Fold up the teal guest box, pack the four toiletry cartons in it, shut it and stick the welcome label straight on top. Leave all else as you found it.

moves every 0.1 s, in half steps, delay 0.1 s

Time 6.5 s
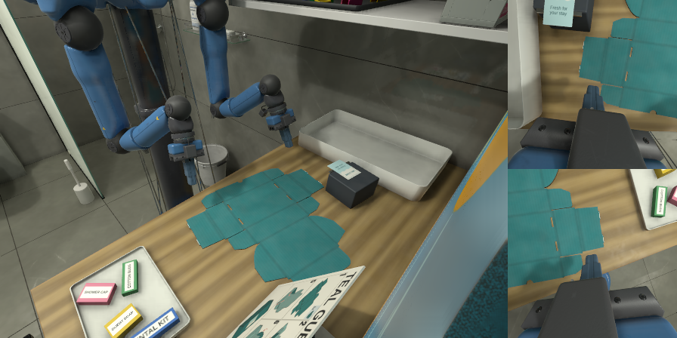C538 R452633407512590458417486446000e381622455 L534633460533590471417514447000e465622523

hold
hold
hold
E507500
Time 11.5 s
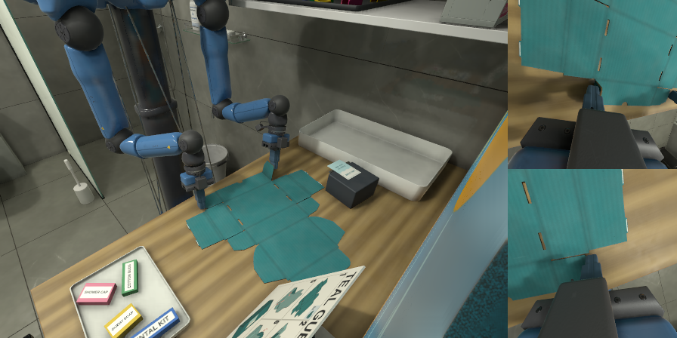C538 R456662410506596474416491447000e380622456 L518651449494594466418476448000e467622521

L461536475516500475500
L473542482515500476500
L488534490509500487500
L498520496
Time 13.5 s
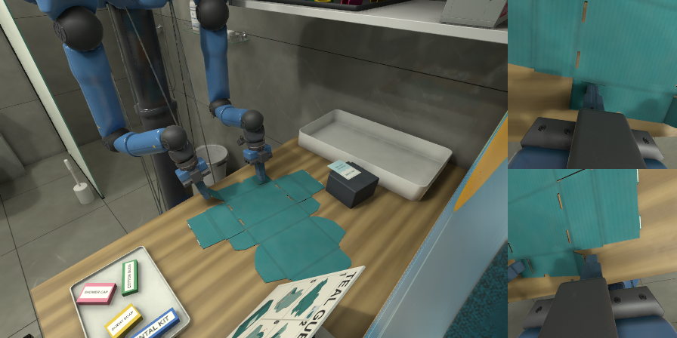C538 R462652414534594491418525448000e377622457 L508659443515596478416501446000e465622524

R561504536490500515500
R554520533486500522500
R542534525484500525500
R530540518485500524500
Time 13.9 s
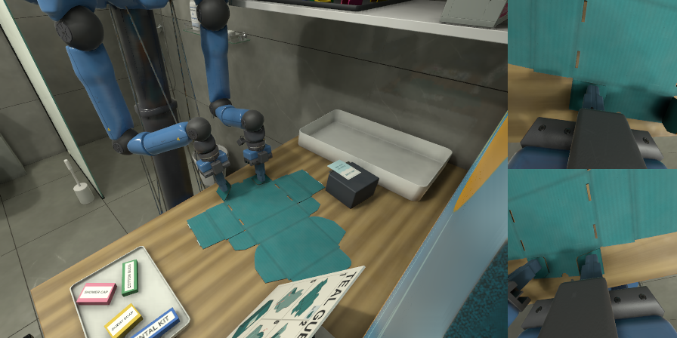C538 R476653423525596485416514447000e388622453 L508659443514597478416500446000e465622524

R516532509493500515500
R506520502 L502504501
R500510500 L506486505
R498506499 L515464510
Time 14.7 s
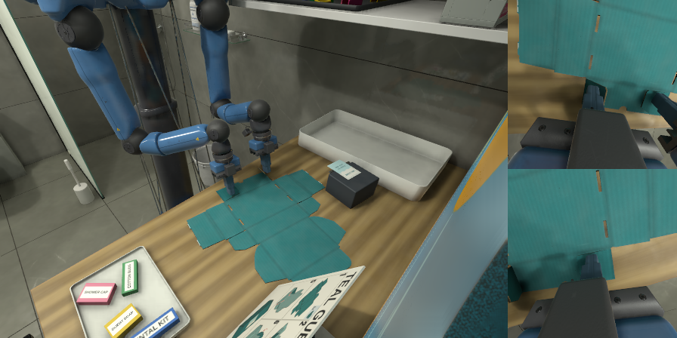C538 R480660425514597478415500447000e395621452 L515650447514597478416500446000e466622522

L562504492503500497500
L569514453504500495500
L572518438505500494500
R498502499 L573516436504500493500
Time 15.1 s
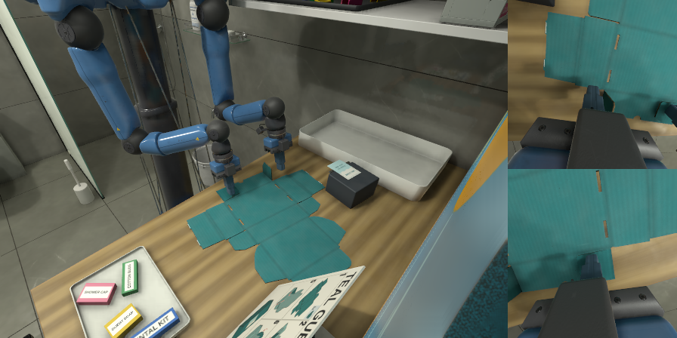C538 R480660425514597478415500447000e395621452 L528650446515597479416502446000e472621515

R492484494 L570516436504500493500
R483462489 L569516438504500493500
R467452480 L569516438504500493500
R452454473 L569516438504500493500
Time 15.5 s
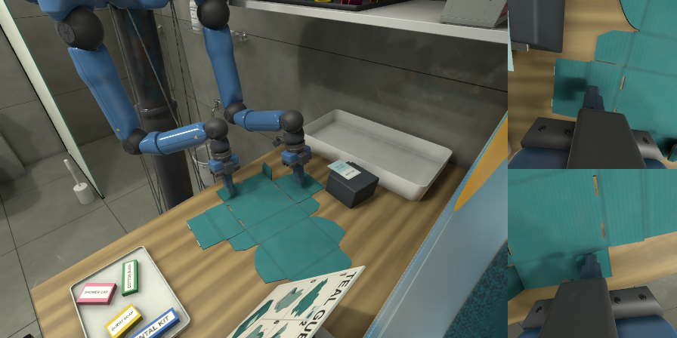C538 R478655424514597479416500446000e395621452 L545654432520596483416508446000e483618501

R445470466 L567516436502500494500
R450488460499500502500 L563514441501500493500
R481504439497500503500 L541508464
R512514421496500505500 L512504489500500497500
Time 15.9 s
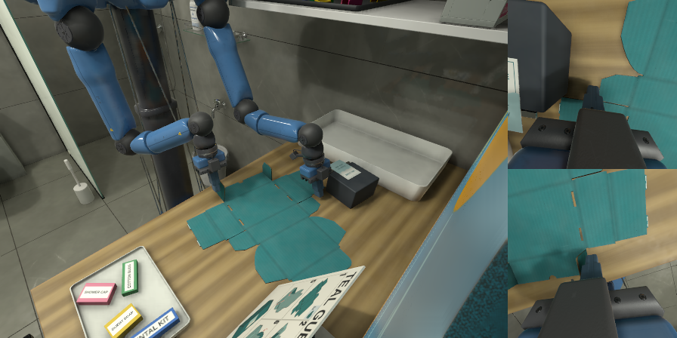C538 R468649416514597479416500446000e389622453 L560658418524596485416513447000e495610488

R527516413495500506500 L500502500
R528516411495500506500
R527518410495500506500
R527518407495500506500
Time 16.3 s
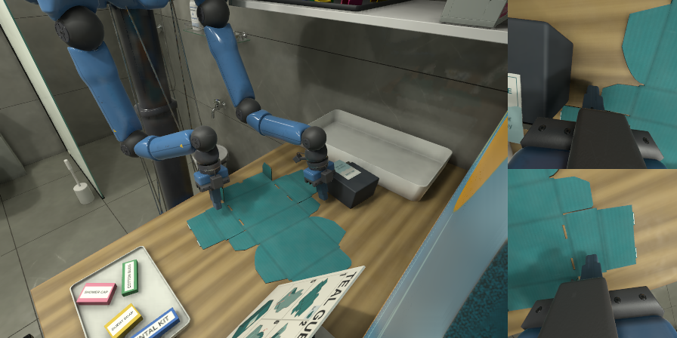C538 R472652398510597476416495446000e398620447 L562658417525596485416514447000e496609486

R527516407495500506500
R527516410495500506500
R528518411495500506500
R526516417495500506500
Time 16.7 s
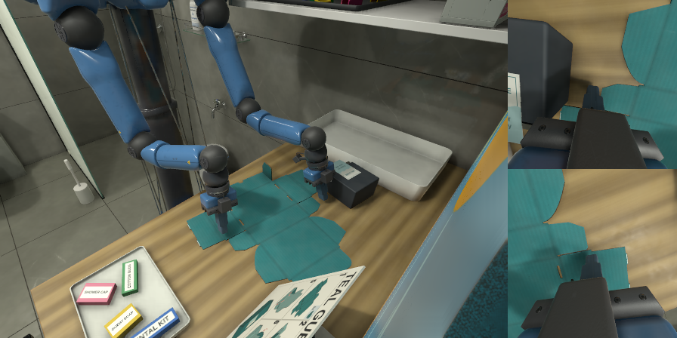C538 R478656377505596473416489447000e409616437 L561659417525596485416514447000e496609486

R516508448
hold
hold
hold
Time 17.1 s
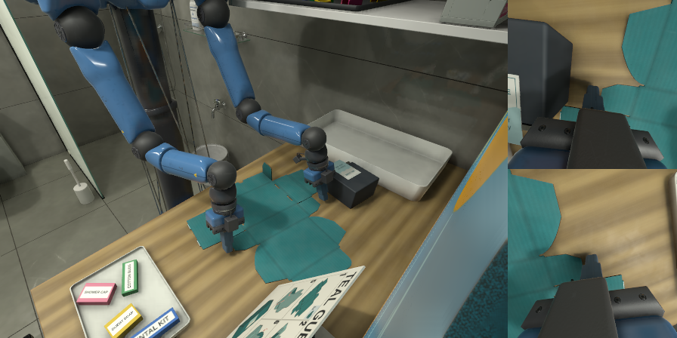C538 R481659365502596471416486447000e416611430 L562659416525596485416514447000e496609486

hold
hold
R503500500
hold
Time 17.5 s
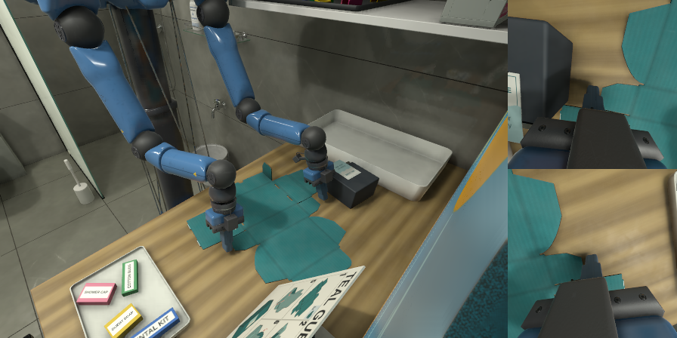C538 R481658365503596471416486447000e416611430 L561658417525596485416514447000e496609486

hold
hold
R506510502503500497500 L497510495499500504500
R510520503505500494500 L493520489496500507500
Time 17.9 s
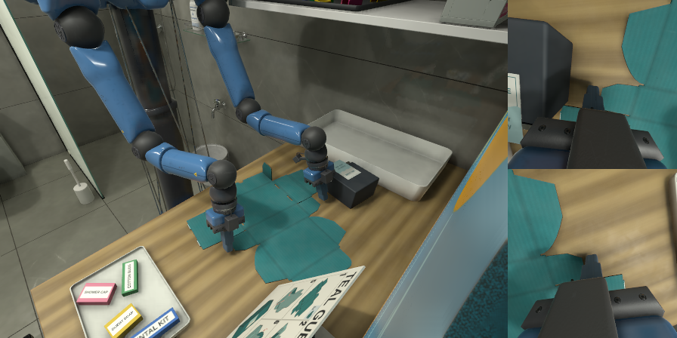C538 R482659365503596471416486447000e416611430 L561659416525596485416514447000e496609486

R510516503505500494500 L490516487
R510506503 L486504488496500505500
R506502502500500497500 L488494492492500512500
R503504503 L494486495490500515500
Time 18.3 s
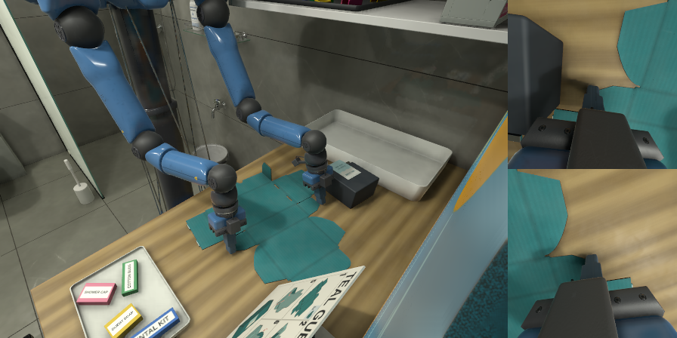C538 R483661366506596474416491447000e416611429 L559661414520596482416508446000e496608486

L492470494492500512500
L490464494
L500500500501500498500
L515540507504500495500
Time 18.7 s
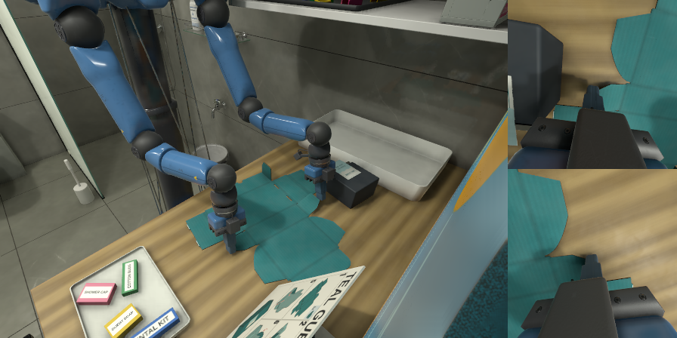C538 R483661366506596473416491447000e416611429 L559656414515597479416501446000e498607486

L509536505499500502500
L495508496494500510500
L488480492490500518500
L481460489485500524500
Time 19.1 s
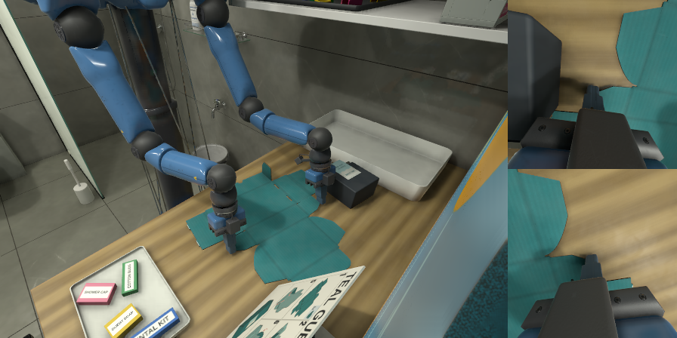C538 R483661366507596473416491447000e416611429 L559661414511597477416497446000e499607486

L464454477481500528500
L449460467481502528500
L437476460491502516500
L436490458501500498500
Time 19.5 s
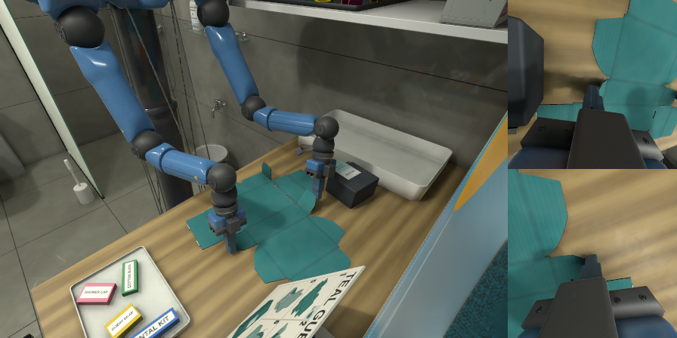C538 R484661366506596473416491447000e416611429 L551651409493593465418475448000e501607487

L442504461509500487500
L448522466514500478500
L460536473516500475500
L472540484515500476500
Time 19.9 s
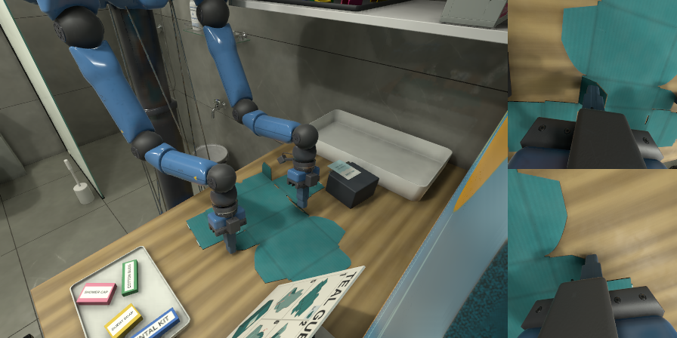C538 R484661366507596473416491447000e416611429 L539654401505596473416489447000e493608483

L487532491510500485500
R503504503 L495522496
R507502504 L501510498
R509500505501500498500
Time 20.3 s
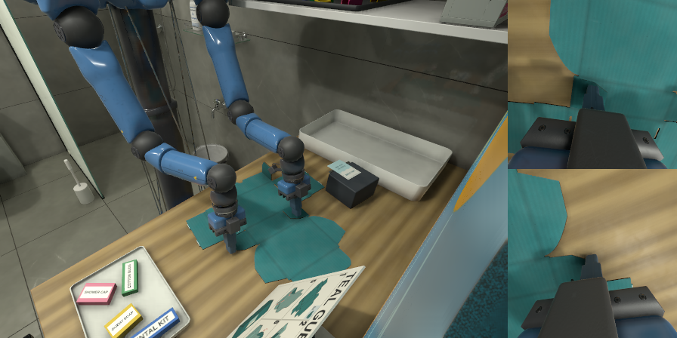C538 R484661366507596473416491447000e416611430 L536659399514597479416501446000e489608481

R509494505506500492500
R507486504510500485500
R510470506508500488500
R512464508
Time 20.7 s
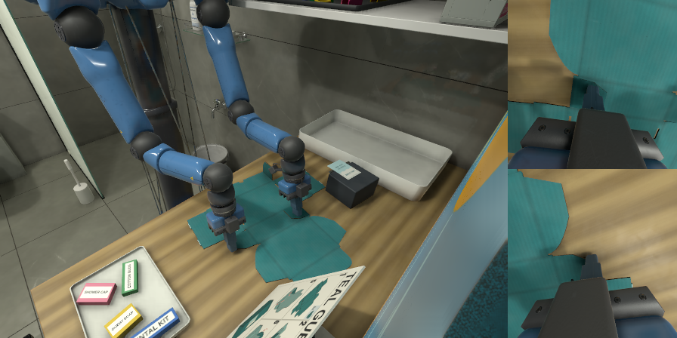C538 R484659367512597477415498447000e415612429 L536659399514597479416501446000e489608481

R500500500
R487540491
R492536494504500495500
R506508502506500490500
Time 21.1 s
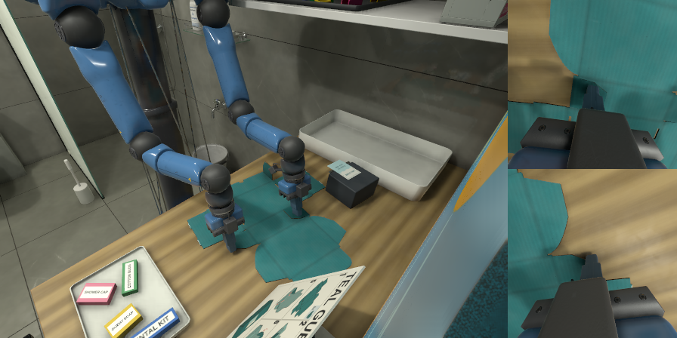C538 R484661366514597478416500447000e414612429 L536659399514597479416500446000e489608481

R512478508510500482500
R518460513516500475500
R536454523518498473500
R552460531515498476500
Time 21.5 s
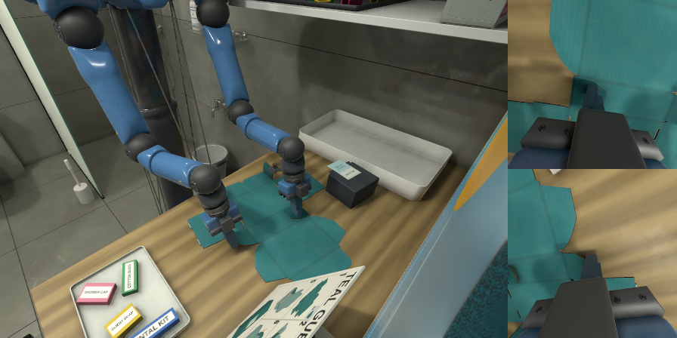C538 R486656368528595487417517447000e411613428 L536659399515597479416501446000e489608481

R564474542508500488500
R566486540497500503500
R561504536490500515500
R552522531486500522500
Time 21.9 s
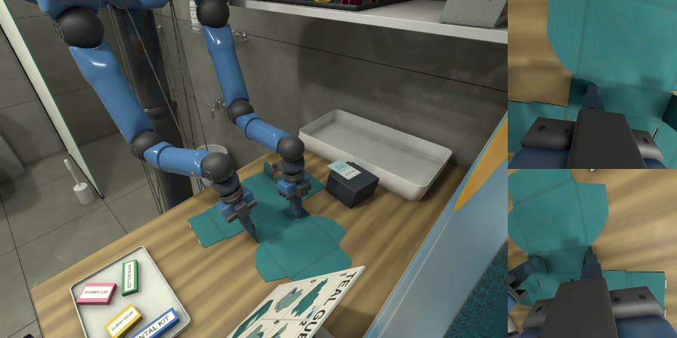C538 R499650376532594490418522447000e416611429 L536659399514597479416500446000e489608481

R542536525485500527500
R530542518485500524500
R516534509490500515500
R506520502 L502502501
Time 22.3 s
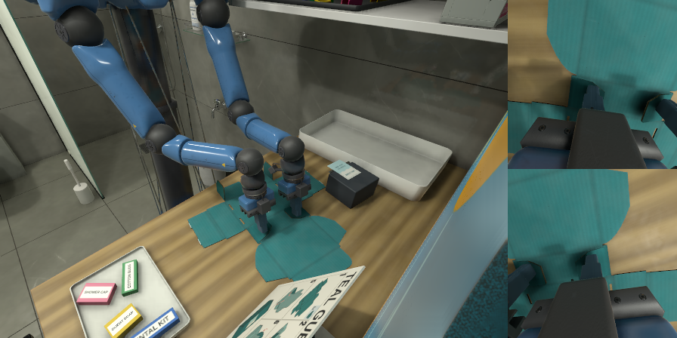C538 R507658382515597479416501446000e427606431 L536659399514597479416500446000e489608481

R500510500 L507484504
L515464510
L533452520
L549454529
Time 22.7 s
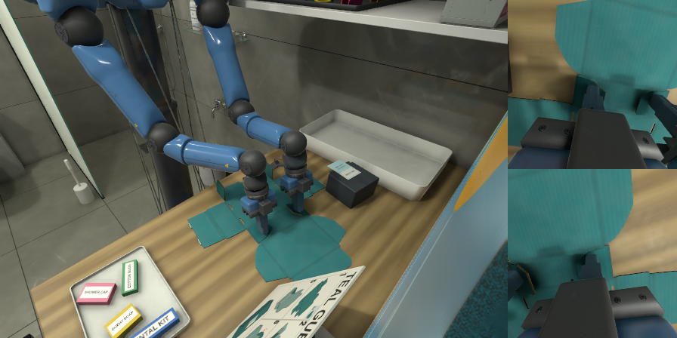C538 R508660382514597478416500446000e429605431 L538654401514597479416500446000e489608481

L555470534
L550486537498500499528
L518490544488500492500
L483488554476500485500
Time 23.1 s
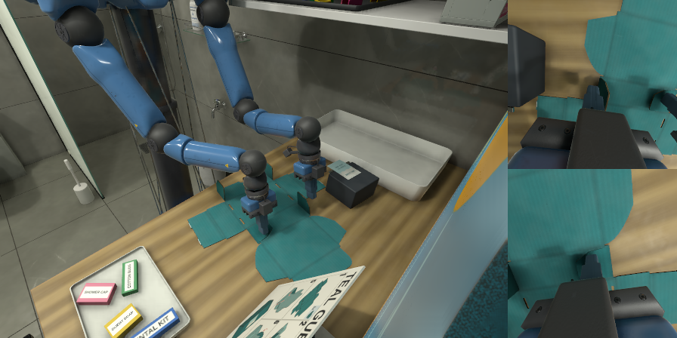C538 R508660382514597478416500446000e428605431 L549648409515596477416500446000e494608484

L468486559472500481500
L465486560472500481500
L465486560470500482500
R498502499 L465486560470500482500
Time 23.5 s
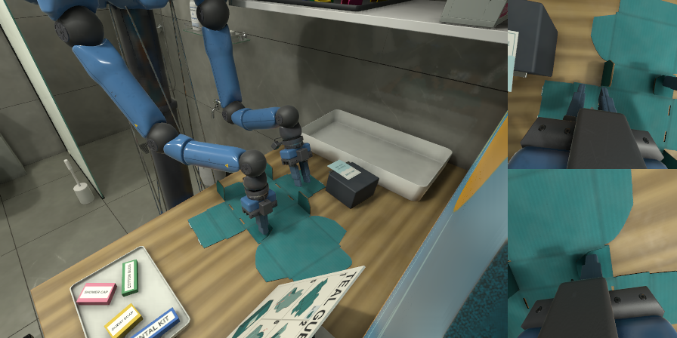C538 R508660382514597478416500446000e429605431 L542645422527586457416500446028e481619503

R493482496 L466486558472500481500
R483462489 L466486558472500481500
R468450478 L465486560470500482500
R451454471 L459486557470500482500
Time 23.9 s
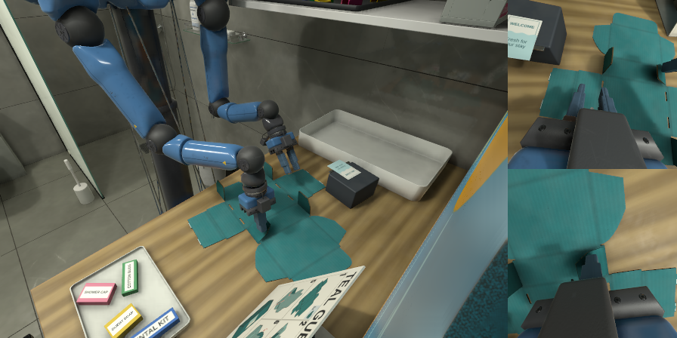C538 R505654380514597478416500446000e428606431 L534641436538570440416500446028e463622526

R445470466 L450488549472500481500
R449486467502500501528 L442494540472500481500
R467488477512500508500 L435500534472500481500
R486482488524500515500 L434502528473500482500
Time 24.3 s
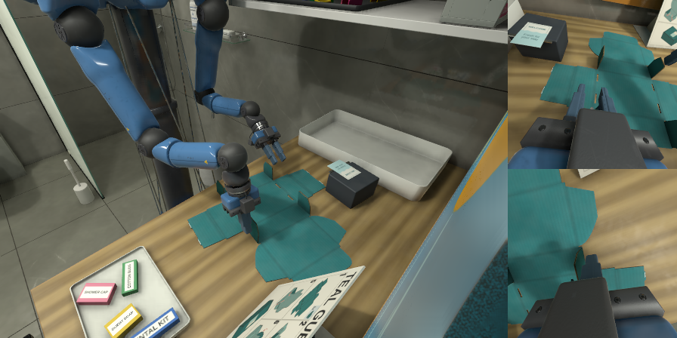C538 R494648373513597480416500446000e422608429 L523639446547549427416500446028e444617546

R497478495527500518500 L460502516482500490500
R500478497527500518500 L489500504
R503480497527500518500
R508482499527500518500
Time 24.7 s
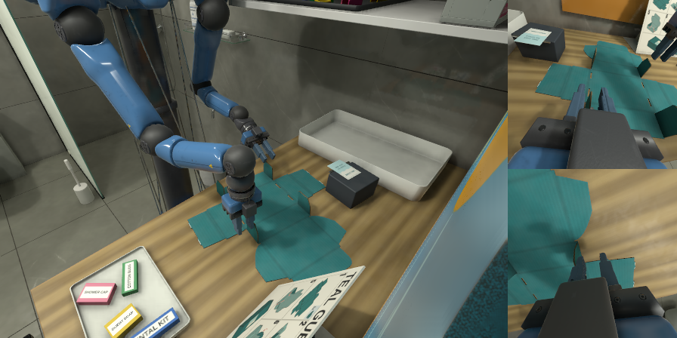C538 R493643372500600500416500446028e429600420 L515639449550538422416500446028e439610559

R523486509525500516500
R540492518522500514500 L499500502
R536496520517500511500
R518498513
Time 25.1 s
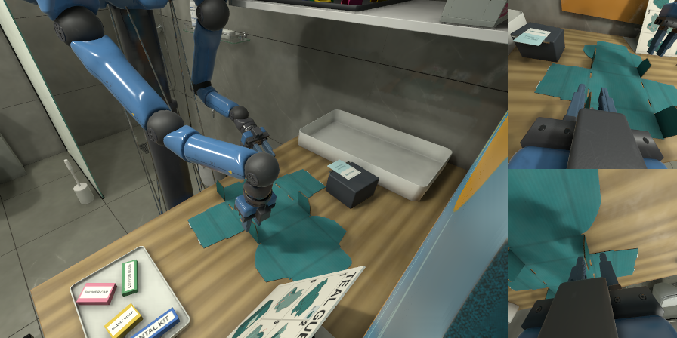C538 R499641374488598519416500446028e440585411 L515639449550538422416500446028e439610559

hold
R498500499
hold
hold
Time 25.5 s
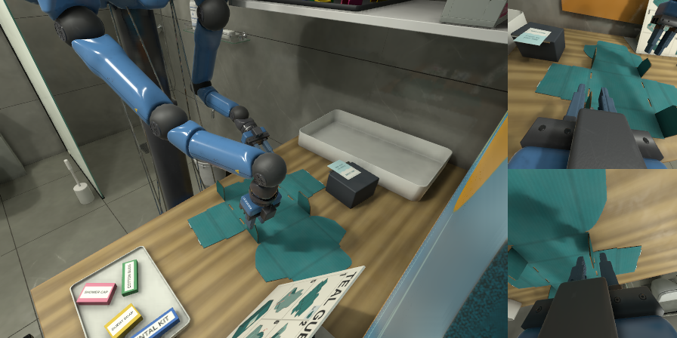C538 R501641375487597520416500446028e444580410 L515639449550538422416500446028e439610559

hold
R500500500
R498500499
hold
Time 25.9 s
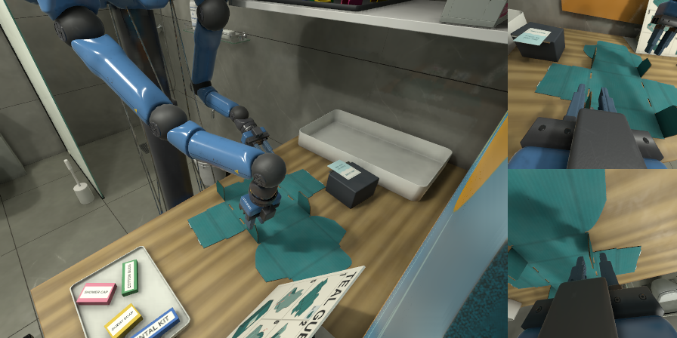C538 R501641375487597520416500446028e443580410 L515639449550538422416500446028e438610559

hold
hold
R506528505502502501496 L502522501498502499496
R509556511504502501500 L503544503
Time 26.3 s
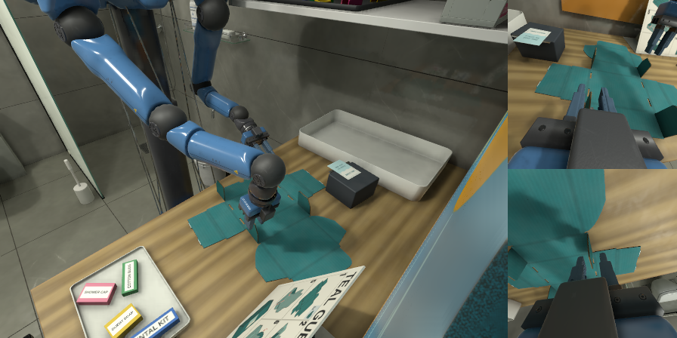C538 R501642375487597520416500446028e443580410 L515639449550538422416500446028e439610559

R506556508 L503548503
R503542503 L502540501
R498524499500500500496 L502526501
R497512497 L502514501501500498496
